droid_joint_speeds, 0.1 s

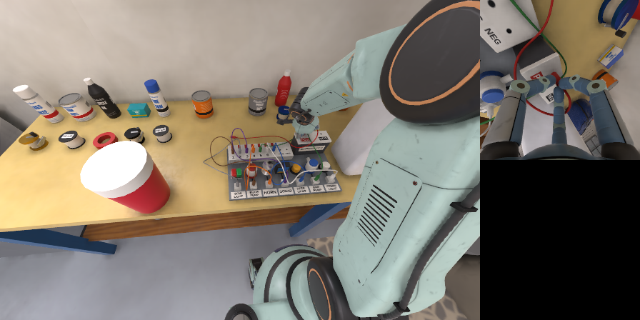R joints 3 17 117 122 -26 -89, 523 -122 142, 40 -40 -82, 58 -58 57, 6, tips 0 -17 147, 8 2 140, -8 2 140. Torso joints 317. Base. Head -5 55. Camera 39 204 639, 57 -5 -82, -9 -100 0

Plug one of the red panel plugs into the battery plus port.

[0.00, 0.00, 0.00, 0.00, 0.00, 0.00, 0.96, 0.000, 0.000, 0.000, 0.000, 0.000, 0.000, 0.000, 0.000, 0.000, 0.000, 0.000, 0.000, 0.00, 0.00, 0.00]
